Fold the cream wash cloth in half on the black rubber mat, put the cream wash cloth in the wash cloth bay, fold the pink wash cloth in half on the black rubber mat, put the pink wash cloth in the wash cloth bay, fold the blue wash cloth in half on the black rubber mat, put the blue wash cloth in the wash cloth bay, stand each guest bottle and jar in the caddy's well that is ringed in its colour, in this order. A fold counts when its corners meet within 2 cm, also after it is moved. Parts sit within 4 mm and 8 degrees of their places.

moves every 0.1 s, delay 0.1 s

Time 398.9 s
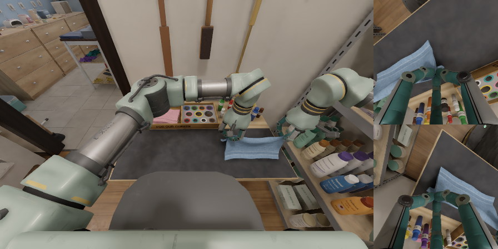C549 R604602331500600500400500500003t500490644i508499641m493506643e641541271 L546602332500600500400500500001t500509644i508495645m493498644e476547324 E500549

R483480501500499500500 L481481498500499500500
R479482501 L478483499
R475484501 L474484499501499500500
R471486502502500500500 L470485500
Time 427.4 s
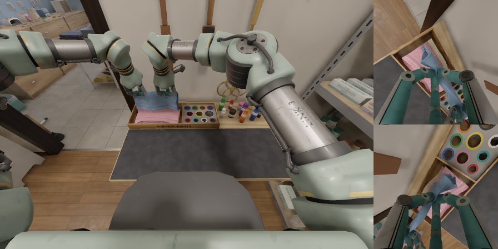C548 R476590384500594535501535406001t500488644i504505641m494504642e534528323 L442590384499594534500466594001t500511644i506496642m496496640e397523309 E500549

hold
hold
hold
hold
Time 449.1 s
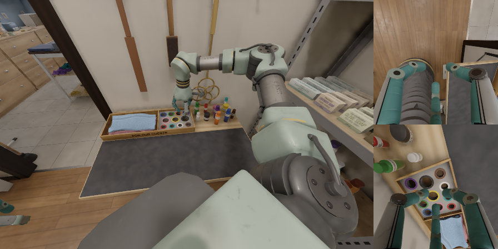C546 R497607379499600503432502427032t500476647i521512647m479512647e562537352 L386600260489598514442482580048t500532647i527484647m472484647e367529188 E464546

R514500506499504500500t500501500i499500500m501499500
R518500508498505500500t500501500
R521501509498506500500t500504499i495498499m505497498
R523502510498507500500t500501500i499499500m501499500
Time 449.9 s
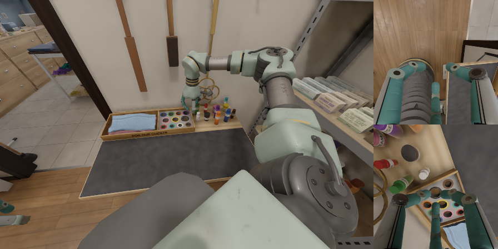C546 R509608385499600500424500435025t500479646i518510646m483510646e570539350 L386600260489598514442482580048t500532647i527484647m472484647e367529188 E464546

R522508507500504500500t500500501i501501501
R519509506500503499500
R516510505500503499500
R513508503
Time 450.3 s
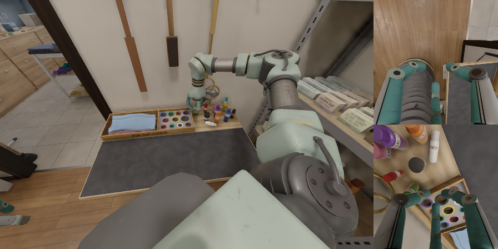C546 R515611387500600500421500439027t500479647i518511647m481511647e574541349 L386600260489598514442482580048t500532647i527484647m472484647e367529188 E464546

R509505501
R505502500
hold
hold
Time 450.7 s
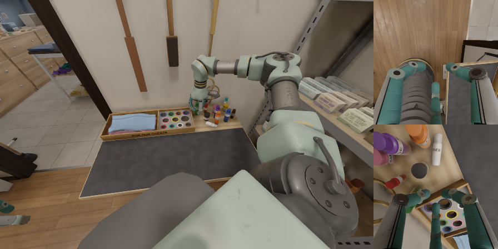C546 R517613388500600500420500439027t500479647i518511647m481511647e575542349 L386600260489598514442482580048t500532647i527484647m472484647e367529188 E464546

hold
R504498500500497500500t500499500i501500500m499500500
R509498502500494500500t500496500i503502500m497502500
R516498503500490501500
R520499505500486501500i503502500
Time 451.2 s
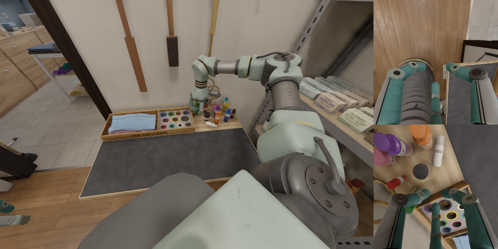C546 R519613389500600500423500436032t500476647i520512647m480512647e577542348 L386600260489598514442482580048t500532647i527484647m472484647e367529188 E464546

R524499506500483500500t500497500i504502500m497502500
R526499506500482500500t500497500m497502500
R526499506500482500500t500496500i504502500m496502500
R524501505500483500500
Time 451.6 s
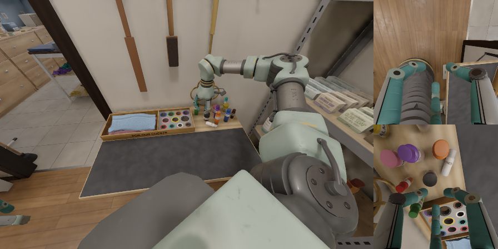C546 R527613391500600500437500423039t500472647i524514647m476514647e581542347 L386600260489598514442482580048t500532647i527484647m472484647e367529188 E464546

R518506504500488500500
R511511502501493500500
R505510501
R502506500
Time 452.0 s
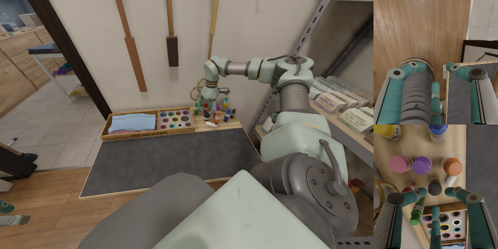C546 R531616392500600500445500416043t500471647i526515647m475515647e583544346 L386600260489598514442482580048t500532647i527484647m472484647e367529188 E464546

hold
hold
hold
R501501499
R501504499e496499502
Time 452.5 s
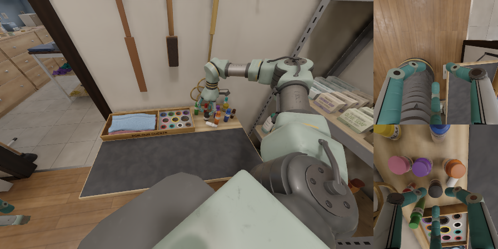C546 R532617392500600500445500416043t500471647i526515647m475515647e584544346 L386600260489598514442482580048t500532647i527484647m472484647e367529188 E464546

R501507499
R501507499
R500509499
R500510499
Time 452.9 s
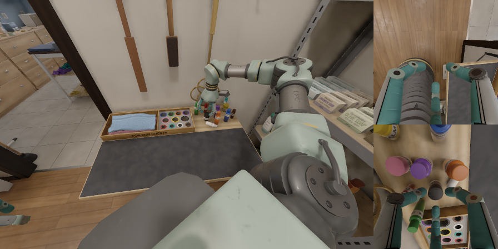C546 R532619392500600500445500416043t500471647i526515647m475515647e583544346 L386600260489598514442482580048t500532647i527484647m472484647e367529188 E464546

R500511499
R500511499
R501510499
R500509499
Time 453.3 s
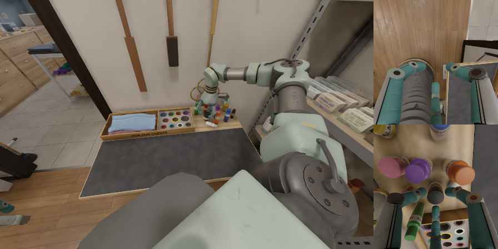C546 R532623392500600500445500416043t500471647i526515647m475515647e583546346 L386600260489598514442482580048t500532647i527484647m472484647e367529188 E464546

R500505499
hold
hold
Rt500505500i496498500m504497500
